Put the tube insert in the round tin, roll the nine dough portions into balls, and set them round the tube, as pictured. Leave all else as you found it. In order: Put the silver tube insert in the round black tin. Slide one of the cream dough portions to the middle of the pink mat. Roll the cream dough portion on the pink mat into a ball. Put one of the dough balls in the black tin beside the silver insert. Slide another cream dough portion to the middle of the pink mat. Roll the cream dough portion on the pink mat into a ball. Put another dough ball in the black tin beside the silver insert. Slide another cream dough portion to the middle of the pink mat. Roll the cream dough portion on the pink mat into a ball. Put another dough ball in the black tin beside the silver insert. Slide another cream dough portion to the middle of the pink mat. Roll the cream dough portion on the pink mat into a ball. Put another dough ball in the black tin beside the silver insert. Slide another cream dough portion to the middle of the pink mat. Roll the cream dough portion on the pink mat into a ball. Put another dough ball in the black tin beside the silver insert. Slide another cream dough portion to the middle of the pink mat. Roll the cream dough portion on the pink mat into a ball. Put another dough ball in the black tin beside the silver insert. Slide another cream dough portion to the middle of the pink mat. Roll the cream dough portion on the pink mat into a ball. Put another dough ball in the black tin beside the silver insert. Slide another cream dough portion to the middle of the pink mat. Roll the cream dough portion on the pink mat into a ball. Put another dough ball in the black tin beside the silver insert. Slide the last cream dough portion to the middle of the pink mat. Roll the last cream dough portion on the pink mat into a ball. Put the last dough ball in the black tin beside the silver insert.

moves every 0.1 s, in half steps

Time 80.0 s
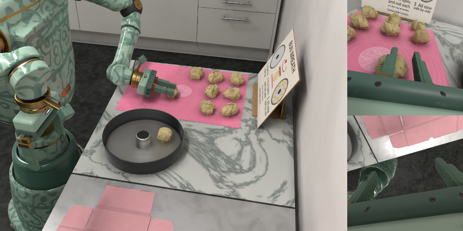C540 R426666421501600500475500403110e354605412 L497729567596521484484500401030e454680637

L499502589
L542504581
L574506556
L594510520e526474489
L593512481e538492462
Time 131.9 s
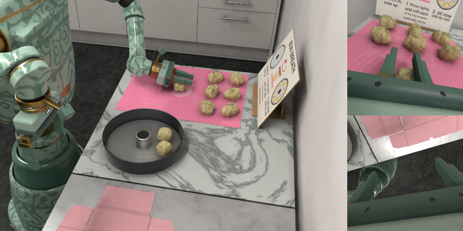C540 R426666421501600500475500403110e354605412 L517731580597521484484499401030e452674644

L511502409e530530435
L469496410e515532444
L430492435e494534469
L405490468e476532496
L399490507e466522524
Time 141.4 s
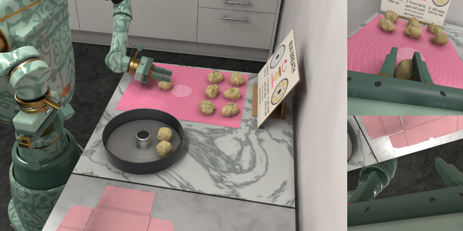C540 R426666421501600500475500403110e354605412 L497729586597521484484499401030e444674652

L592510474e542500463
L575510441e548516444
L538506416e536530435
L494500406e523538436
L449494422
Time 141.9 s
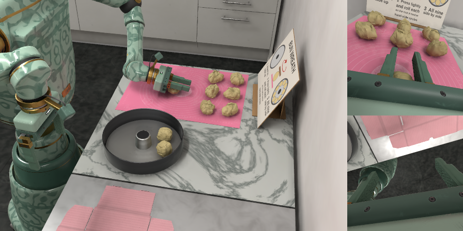C540 R426666421501600500475500403110e354605412 L512731570597521485484500401030e453679639

L417492445
L402490484
L403490524
L422494560
L451500584e469470563
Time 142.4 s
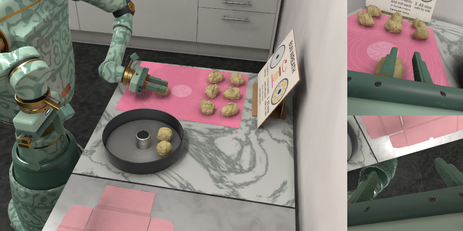C540 R426666421501600500475500403110e354605412 L489728570596521485484500401030e445684642

L498500591e485448561
L543498583e496440550
L576504556e511454524
L595508523
L595510482
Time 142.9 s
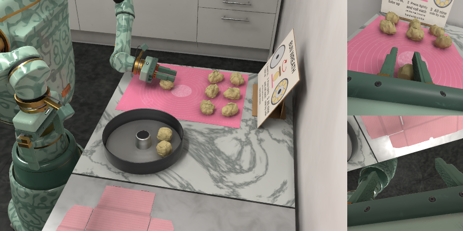C540 R426666421501600500475500403110e354605412 L499729586597521484484500401030e446673652

L579508447
L544506419
L503502406e528536434
L457496417e511538448
L424490439
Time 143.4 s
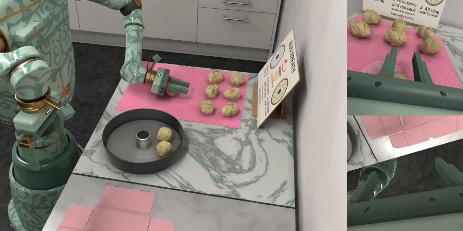C540 R426667421501600500475500403110e354605412 L509730567597521485484500401030e453681637

L405490479
L400490516
L416494553
L446496581
L492498590e482450562
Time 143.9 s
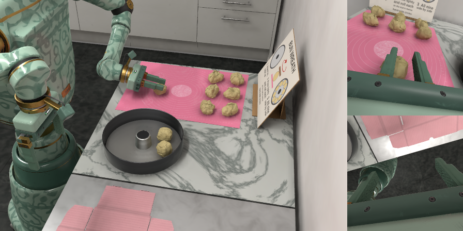C540 R426666421501600500475500403110e354605412 L488728574596521484484500401030e443683646

L536500585
L567504557
L580506526
L566504502
L543500492
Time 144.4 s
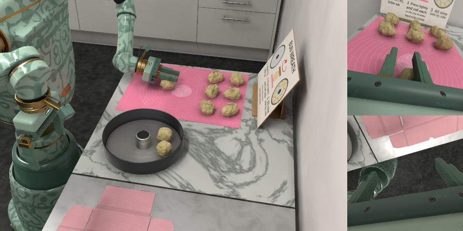C540 R426667421501600500475500403110e354605412 L503729586597521484484500401030e446673651

L519484495
L500472496
L468474478e501500498
L439486459e500524485
L428494450e495540476
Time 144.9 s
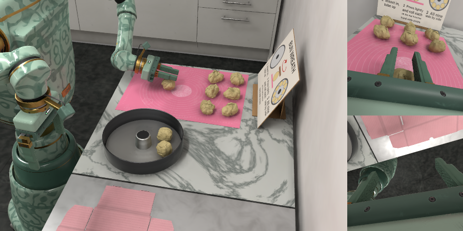C540 R426666421501600500475500403110e354605412 L499725580596521484484500401030e447674650

L431496453
L458496471
L485500489
L498500499
hold
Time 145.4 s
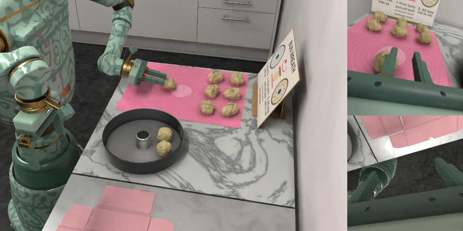C540 R426667421501600500475500403110e354605412 L490724574597521485484500401030e445680646

L500500500500500500540
L500500500500500500540
L500498500500500500533
hold
L501500503501500503500
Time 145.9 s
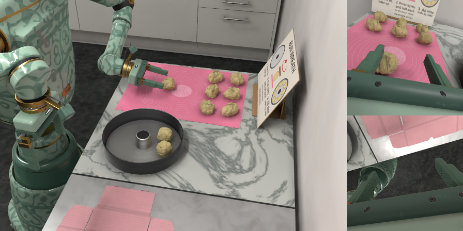C540 R426666421501600500475500403110e354605412 L490724574597521485484500401078e445680646

L506502511503500514500
L512504518505500528500
L513504521505500535500
L513504521506500537500
L511506520507500535500
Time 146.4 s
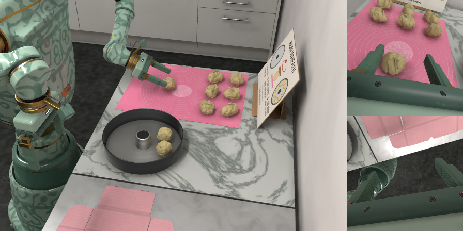C540 R426666421501600500475500403110e354605412 L493725578588545486484500401078e447671652

L510510517507500535500
L507514514506500537500
L504518511506500537500
L503522508507500535500e519472497
L502526505507500535500
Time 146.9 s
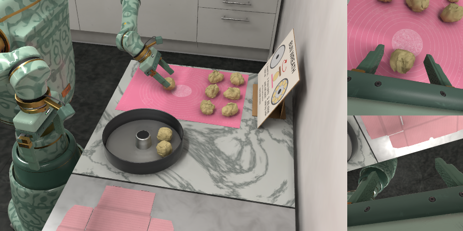C540 R426667421501600500475500403110e354605412 L494729581571570489484500401078e450662654

L499530502506500537500
L497530501504500536500
L497528501505500535500
L498526499506500533500
L498514499504500521500
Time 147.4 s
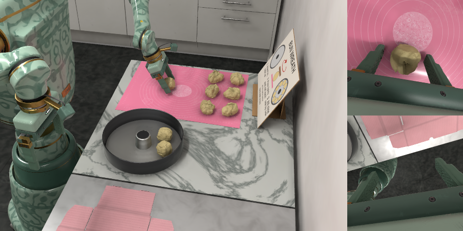C540 R426666421501600500475500403110e354605412 L494738582541591493484500401078e455659650

L500504500
hold
hold
L499498502500500500464
hold
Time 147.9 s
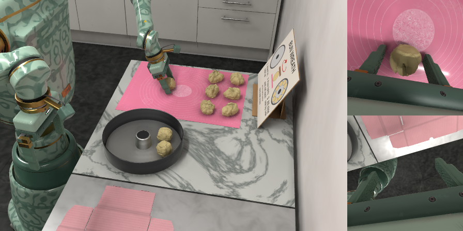C540 R426666421501600500475500403110e354605412 L494739582538592494484500401073e456659649

L500500500
hold
L499496497
L497478486500498500500
L494458467
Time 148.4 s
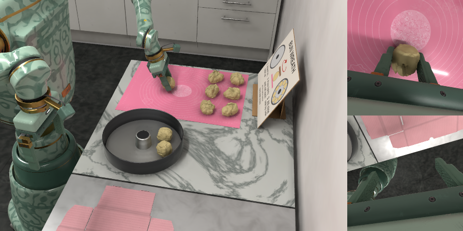C540 R426666421501600500475500403110e354605412 L494735580538592494485500401042e456659649

L492444442500496500500
L488442421500494500500
L489448408
L489458404500496500500
L487470399500494500500e551494400
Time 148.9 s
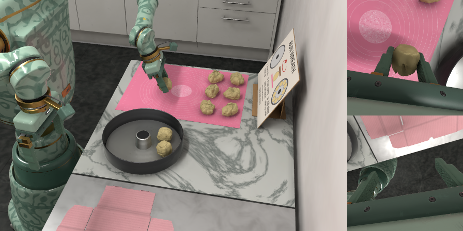C540 R426667421501600500475500403110e354605412 L491723559538592495488500401042e468658633

L486480396500494500500
L486490396500496500500
L484494395500496500500
L484496395501494498500
L487496394
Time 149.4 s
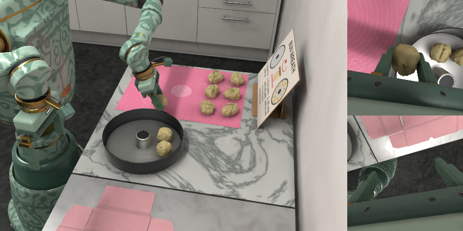C540 R426666421501600500475500403110e354605412 L487720527539592498494501400042e476658602

L486496396498496499500
L486496396498494499500
L485496393498496499500
L484496395498496499500
L486496396498496499500
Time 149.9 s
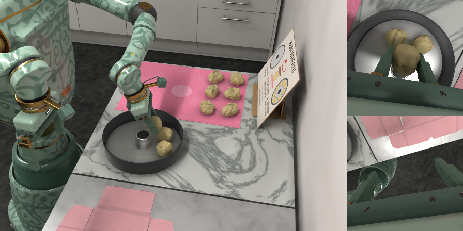C540 R426667421501600500475500403110e354605412 L483720498539592500499501400042e471658572

L487500399498496499500
L489528415498496499500
L492558438
L497566471
L501558494
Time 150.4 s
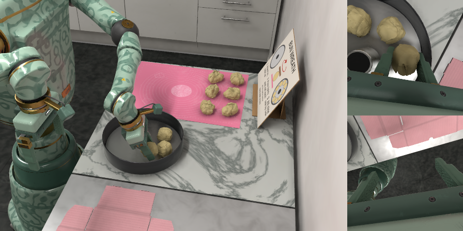C540 R426667421501600500475500403110e354605412 L481731481538592501502501400042e458664552

L502544501
L501530503
L501514503
hold
hold
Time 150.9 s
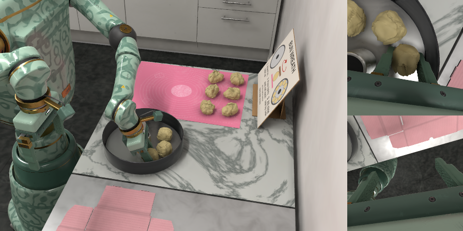C540 R426667421501600500475500403110e354605412 L481737482539592501501500400042e456667551

hold
hold
L500500500500500500514
hold
hold
hold
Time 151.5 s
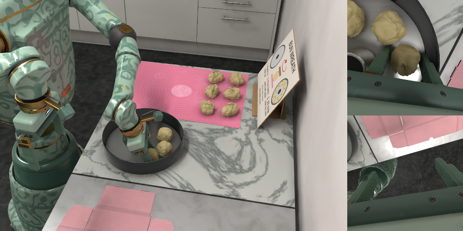C540 R426667421501600500475500403110e354605412 L481737482539592500501500400056e456668551

L499492502
L499480502
L500464500
L498452499
L498446499
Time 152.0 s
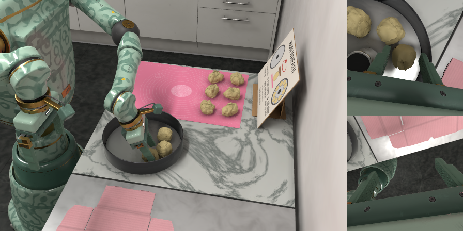C540 R426667421501600500475500403110e354605412 L481728482539592500501500400056e458664552

L500444500
L502456501
L499478502
hold
hold
hold
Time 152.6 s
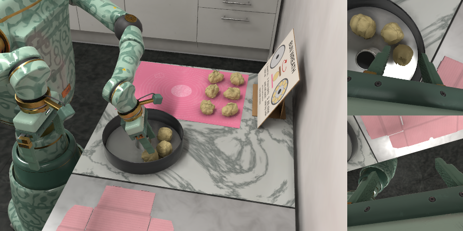C540 R426667421501600500475500403110e354605412 L481721482539592500501500400056e460660553

L511498524500500496527
L526496550499502491500
L539494571499504487500
L546492585499504482500e545488582
L547492590499504482500
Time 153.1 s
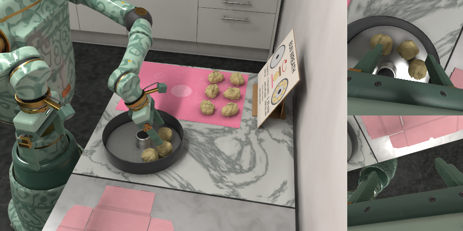C540 R426667421501600500475500403110e354605412 L488720493546589499499499400083e469659568

L548492592499504482500
L549494593499504482500
L549496593499504482500
L546498591501504483500
L546498591502504481500
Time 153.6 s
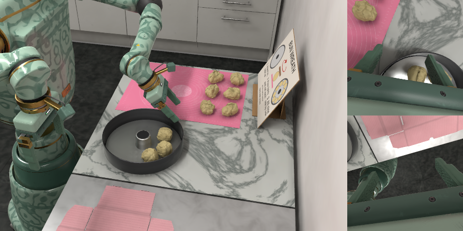C540 R426667421501600500475500403110e354605412 L502718521562578495494498400083e476658594

L548500590500504480500
L548504590499504482500
L546508591499506482500
L546510591499506482500
L547510590500504480500e480496576
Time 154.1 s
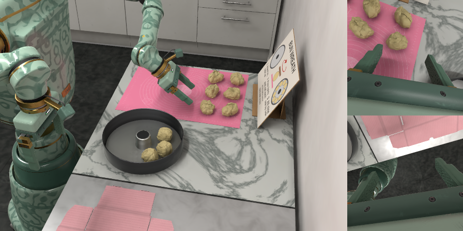C540 R426667421501600500475500403110e354605412 L515720546574566491489499401083e473657618

L547512590500504480500e477492573
L547514590497504481500e472496571
L543514588497504481500e471498564
L536512574500504485500
L528510557500504489500
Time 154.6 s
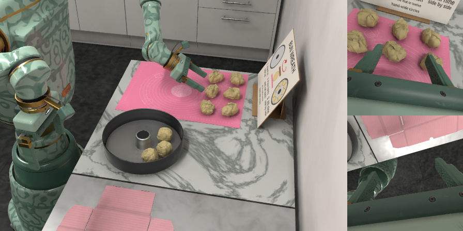C540 R426666421501600500475500403110e354605412 L527723569584553487485500401083e467656636

L515506530499502493500
L504502511
hold
hold
L510516498
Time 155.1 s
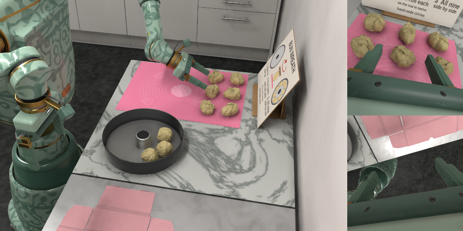C540 R426667421501600500475500403110e354605412 L529724573585550486484500401083e465656638

L522536494
L527546492
L527546494
L519536495
L512524497
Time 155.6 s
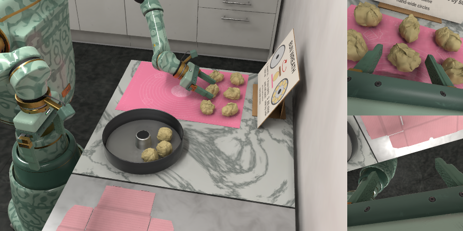C540 R426667421501600500475500403110e354605412 L536735572585550486484500401083e467662631

L507512499
hold
hold
hold
L498500499500500500460
L498500499500500500460
